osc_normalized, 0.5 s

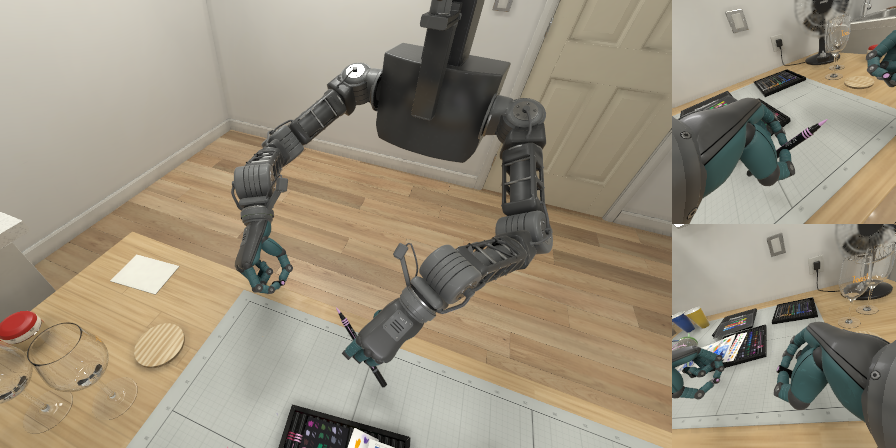R 734 -38 125, 4 73 -69, 99 -10 -5, 0, tips 18 34 107, 21 55 108, 6 45 63, -11 43 56. L 741 135 76, 4 -38 -92, -99 12 -9, 2, tips 18 -31 107, 20 -52 109, 6 -45 64, -10 -43 57. Base. Camera 1024 237 653, -65 -36 -67, -51 86 3

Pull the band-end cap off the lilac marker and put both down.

[0.011, -0.039, -0.401, -0.451, 0.020, -0.068, 1.00, 0.000, 0.000, 0.000, 0.000, 0.000, 0.000, 0.000, 0.000, 0.000, 0.000, 0.000, 0.000, 0.019, 0.067, -0.192, 0.543, -0.020, -0.115, 1.00, 0.000, 0.000, 0.000, 0.000, 0.000, 0.000, 0.000, 0.000, 0.000, 0.000, 0.000, 0.000, 0.000, 0.000, 0.000]
